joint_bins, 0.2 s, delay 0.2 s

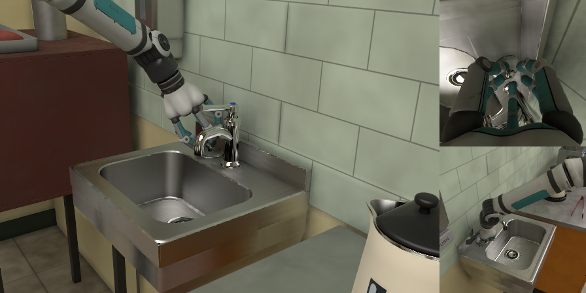R joints 28 68 54 -33 39 100, 726 -458 161, 17 -48 -86, -32 -85 41, 34, tips 0 -25 146, 23 -7 147, 15 20 146, -15 20 147, -23 -7 147. Torso joints 805. Camera -342 -631 548, 93 12 -35, 14 -99 2

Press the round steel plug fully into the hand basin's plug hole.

128 130 126 128 128 128 54 128 128 128 128 128 128 128 128 128 128 128 128 128 128 128 128
